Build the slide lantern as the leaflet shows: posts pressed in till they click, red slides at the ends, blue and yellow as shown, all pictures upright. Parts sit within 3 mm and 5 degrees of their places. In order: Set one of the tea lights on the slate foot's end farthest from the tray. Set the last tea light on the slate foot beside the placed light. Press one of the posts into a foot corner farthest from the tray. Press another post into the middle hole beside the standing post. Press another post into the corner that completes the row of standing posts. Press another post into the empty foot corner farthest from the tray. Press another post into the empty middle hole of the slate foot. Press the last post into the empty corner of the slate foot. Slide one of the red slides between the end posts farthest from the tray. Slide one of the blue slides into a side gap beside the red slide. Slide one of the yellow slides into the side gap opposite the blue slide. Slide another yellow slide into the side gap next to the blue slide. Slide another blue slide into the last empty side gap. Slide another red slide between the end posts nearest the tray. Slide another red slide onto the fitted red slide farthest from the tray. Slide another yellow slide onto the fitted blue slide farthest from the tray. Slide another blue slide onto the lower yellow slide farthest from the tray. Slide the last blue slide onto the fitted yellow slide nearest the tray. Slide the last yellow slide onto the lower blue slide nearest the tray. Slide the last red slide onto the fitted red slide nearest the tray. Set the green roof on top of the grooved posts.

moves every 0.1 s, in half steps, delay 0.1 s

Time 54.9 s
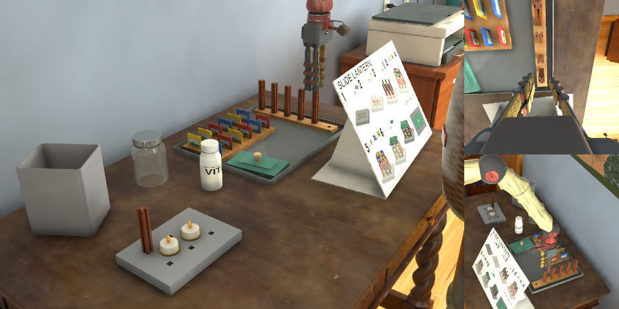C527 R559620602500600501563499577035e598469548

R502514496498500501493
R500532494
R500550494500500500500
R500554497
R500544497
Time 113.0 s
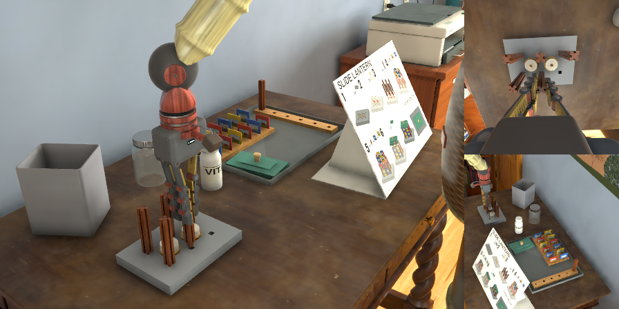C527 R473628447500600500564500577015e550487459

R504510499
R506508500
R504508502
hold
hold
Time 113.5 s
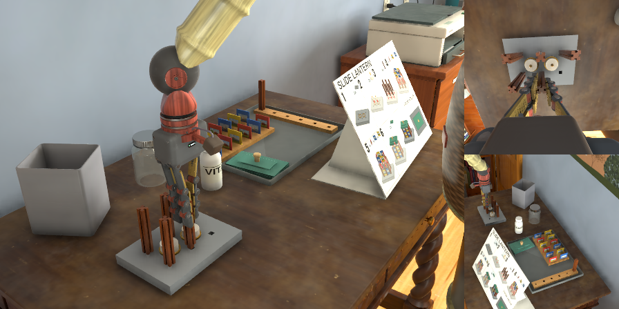C527 R473629447500600500564500577015e550488458

R504502502
R504498502
R504494502
R504490502
hold
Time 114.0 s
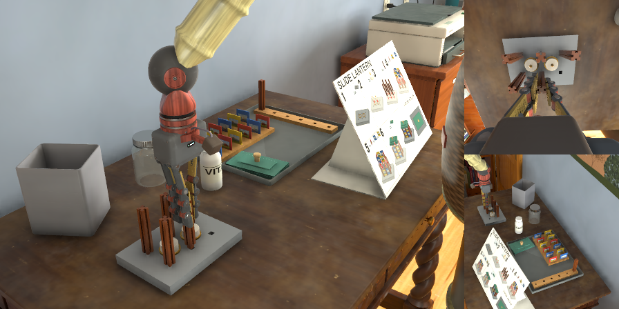C527 R473629447500600500564499577015e550488459

hold
hold
R503494500
hold
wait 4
R504500502
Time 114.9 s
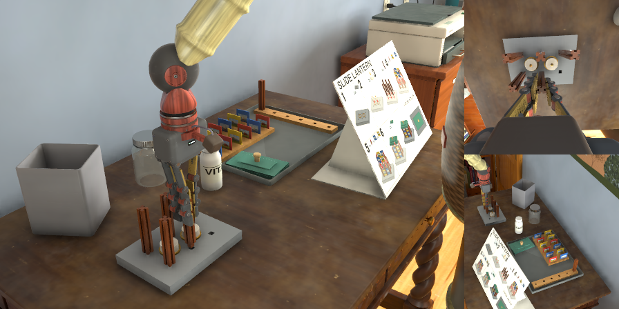C527 R473628447500600500564500577015e550487459

R506504500
R506508500
R503506500
hold
hold
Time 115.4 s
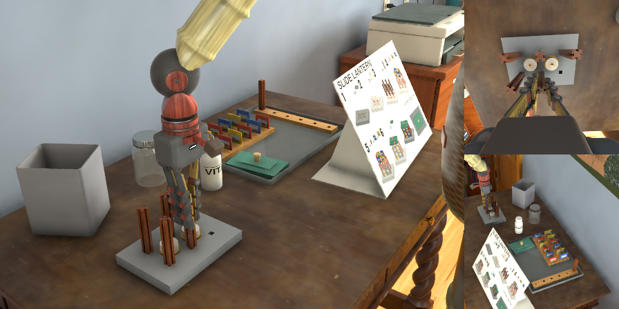C527 R474630447500600500564499577015e550489458

hold
hold
R501502502
R501508502
R504512502
R503512500
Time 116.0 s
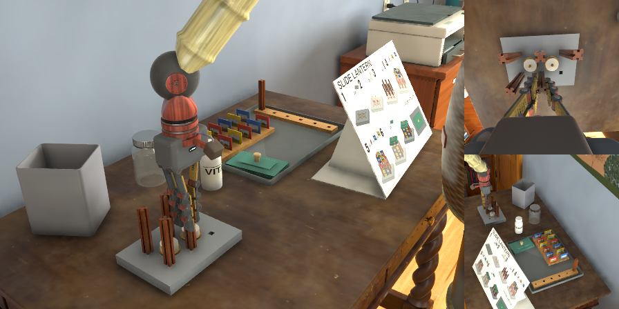C527 R473631447500600500564499577015e549490458

R503518500
R503522500
hold
R503524500
hold
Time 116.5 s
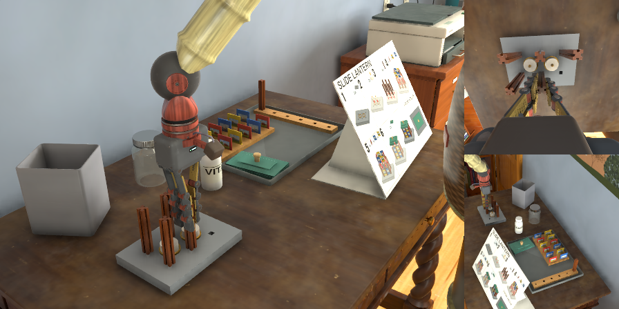C527 R473631447500600501564499577015e549491458

hold
R503508500
R504496499
R504488499
R504482499
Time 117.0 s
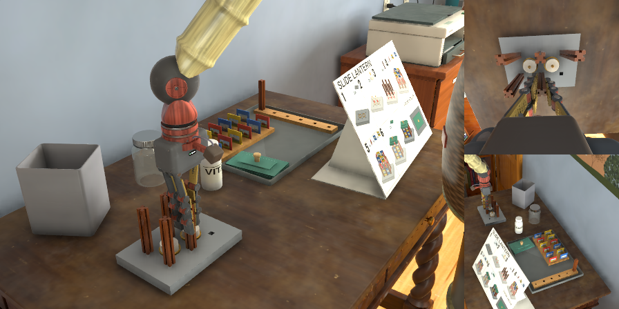C527 R473633447501600501563499577015e549492458

hold
R503480500
hold
hold
R503484500
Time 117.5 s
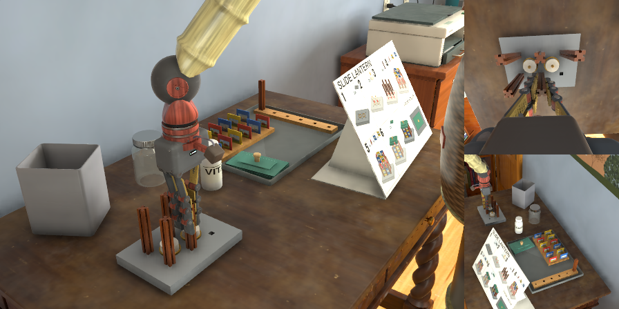C527 R474633447500600500563499577015e549490458

R500486500500500500517
hold
hold
hold
hold
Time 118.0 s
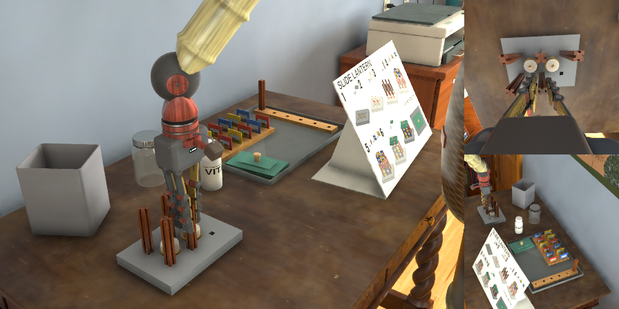C527 R473631447500600500563500577024e550489458

hold
hold
hold
hold
R506480500
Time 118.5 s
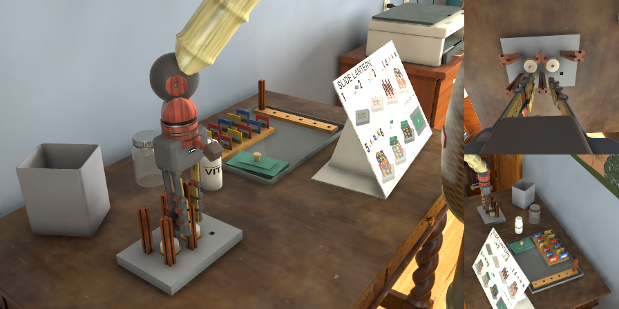C527 R473632447500600501563499577032e549490458

R504460502
R501430502
R505410506500500500503
R509402526
R516414552
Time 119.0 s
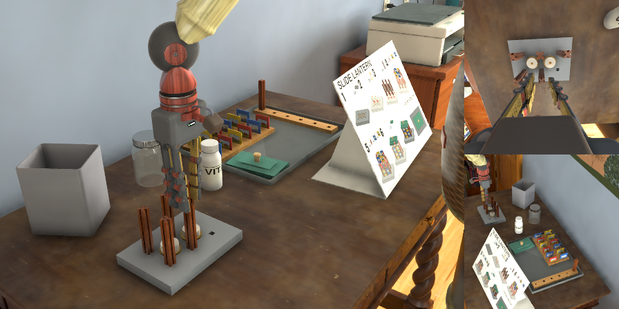C527 R474617447500600501563500577032e553480459

R523446580
R528476597
R528494604
R528496604500500500500
R530496603
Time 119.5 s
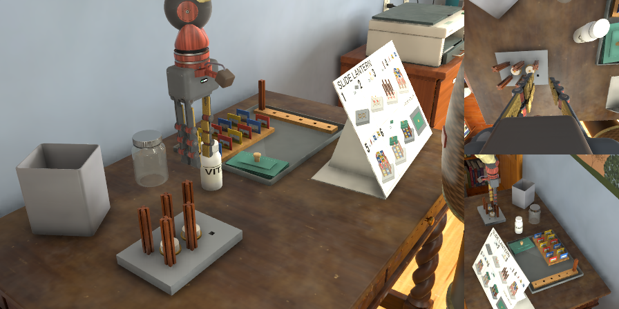C527 R479608471500600500563500577035e558468471

R531494605
R531494605
R531498605
R528496604
R528496604
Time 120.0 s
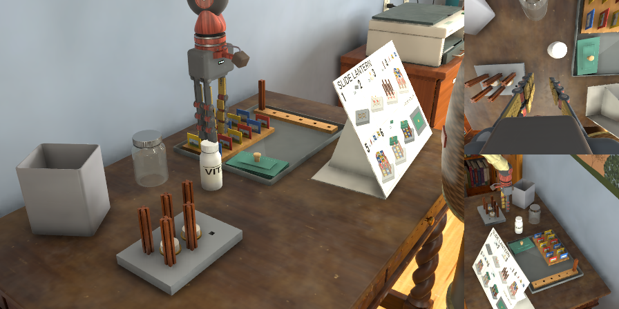C527 R487607499500600500563500577035e561465486

R531496605
R531496605
R531496605
R528496604
R528496604
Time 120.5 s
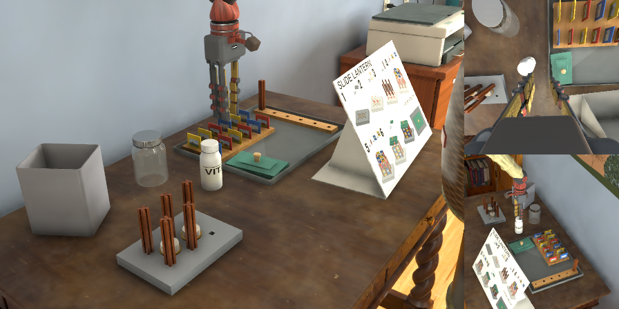C527 R494607527500600500563500577035e565464501

R528496604
R531498605
R530498603
R530496603
R530496603
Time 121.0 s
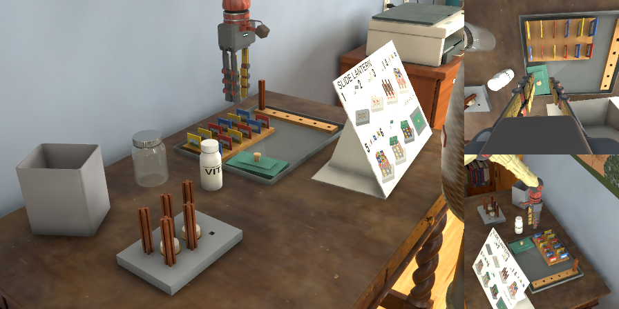C527 R501607555500600500563500577035e569466516

R528496604
R529498602
R529496602
R529496602
R529496602
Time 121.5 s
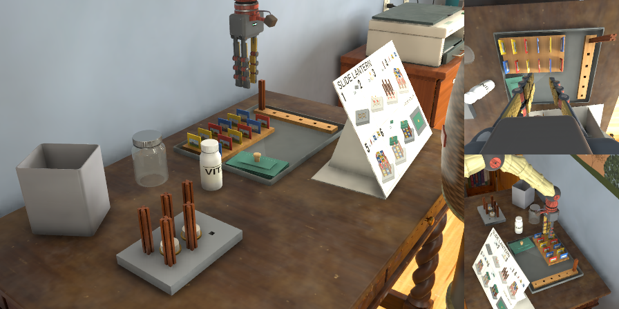C527 R508607583500600500563500577035e574472531

R529496602
R529496602
R529496602
R527496600
R527498600501500502500
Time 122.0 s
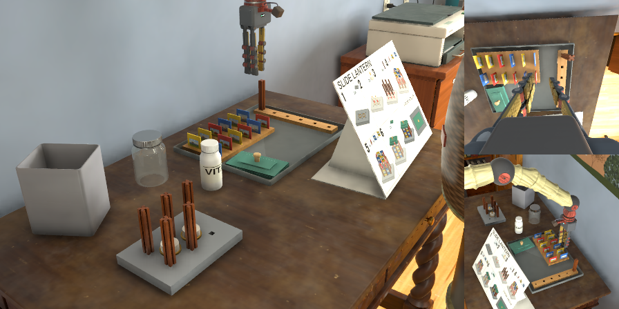C527 R516607612500600500563500577035e578482546

R528510594
R526524586
R517540557
R508548525
R503538503
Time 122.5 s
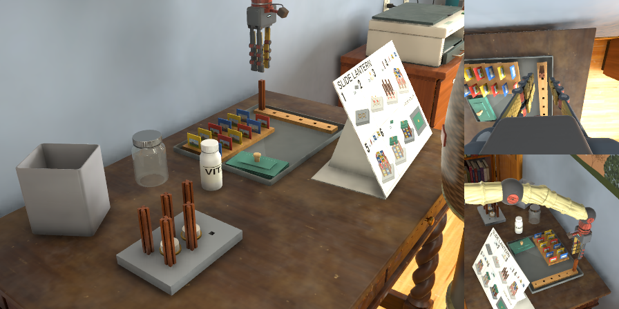C527 R521614633500600499563501577035e582499558

R502520496
R502506496
hold
hold
hold
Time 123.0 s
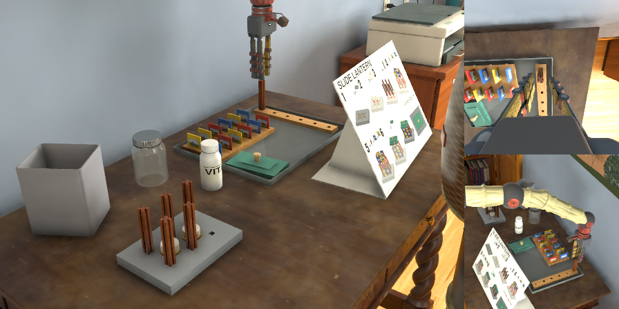C527 R521619634500600500563500577035e582504559

hold
hold
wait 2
R502494493
R502494490
hold
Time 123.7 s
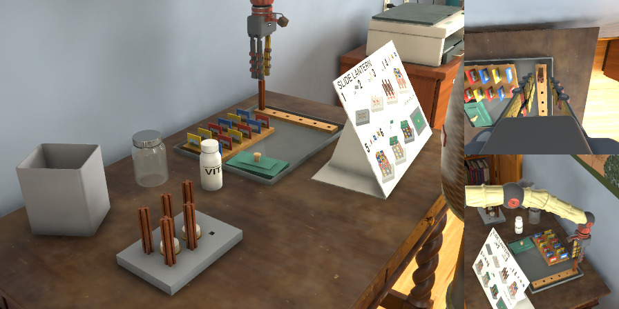C527 R521619633500600500563500577035e582504559

hold
hold
R502512496500500500493
R500532494
R500552494
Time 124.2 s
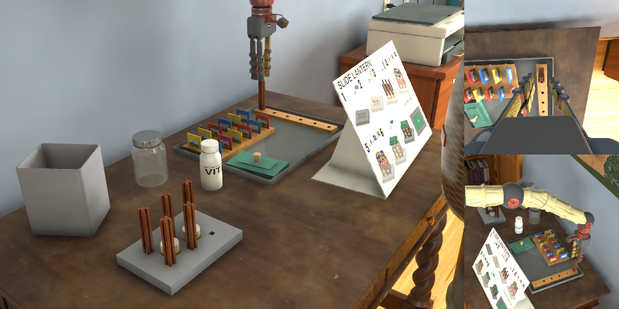C527 R521621633500600500563500577035e581504559

R500554497
R503542497
R505522496
R503506497
hold
